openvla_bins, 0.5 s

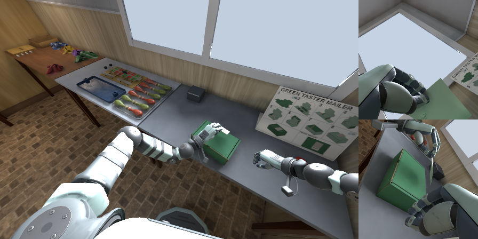R 344 195 551, -6 56 83, -45 -75 48, 3, tips 12 32 105, 18 47 106, 3 47 105, -11 47 102. L 204 53 630, 77 -15 62, -30 77 56, 0, tips 12 -37 104, 17 -46 105, 3 -45 104, -10 -40 102. Base. Camera 697, 0 -65 -76

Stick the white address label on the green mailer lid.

128 128 128 128 128 128 8 128 128 128 128 128 128 128 128 128 128 128 128 129 129 127 127 129 128 0 128 128 128 128 128 128 128 128 128 128 128 128 128 128 128
